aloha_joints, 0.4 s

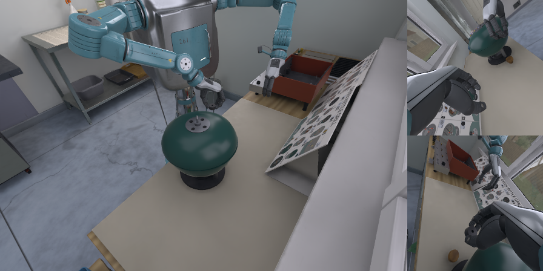R joints 103 46 -124 123 59 -30 34, 395 -106 999, 0 0 -100, 52 86 0, 20, tips 16 29 124, 24 64 125, 6 63 125. L joints 95 49 -114 105 86 -25 -2, 480 140 1001, 5 -9 -99, -54 84 -10, 30, tips 15 -24 125, 24 -69 126, 6 -69 125. Torso joints 398. Base. Camera 947 -547 1492, -60 42 -68, 61 79 -5
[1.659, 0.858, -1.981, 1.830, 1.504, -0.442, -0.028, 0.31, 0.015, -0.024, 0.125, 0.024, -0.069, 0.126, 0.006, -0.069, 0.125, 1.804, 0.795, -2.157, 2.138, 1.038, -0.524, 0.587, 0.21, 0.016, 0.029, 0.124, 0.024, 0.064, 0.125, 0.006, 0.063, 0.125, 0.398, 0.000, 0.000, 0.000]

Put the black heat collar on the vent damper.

[1.659, 0.858, -1.981, 1.830, 1.505, -0.442, -0.029, 0.31, 0.015, -0.024, 0.125, 0.024, -0.069, 0.126, 0.007, -0.070, 0.125, 1.997, 0.945, -2.119, 2.033, 1.672, -0.613, -0.023, 0.06, 0.016, 0.039, 0.121, 0.023, 0.059, 0.124, 0.006, 0.058, 0.123, 0.398, 0.000, 0.000, 0.000]
